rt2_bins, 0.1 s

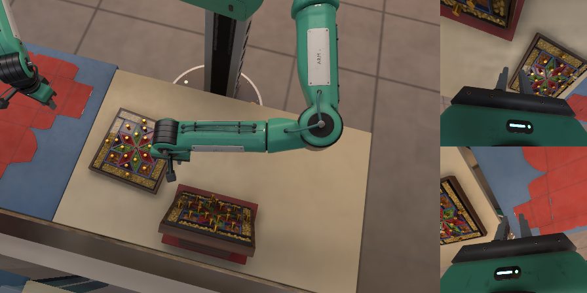R 531 -406 153, 0 0 -100, -8 -100 0, 24. L 560 54 156, 0 0 -100, 26 -96 0, 24. Base. Camera 806 247 1139, -33 -7 -94, -35 93 5

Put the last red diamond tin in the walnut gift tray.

1 128 128 128 128 128 128 200 128 128 128 128 128 128 200 128 128 128
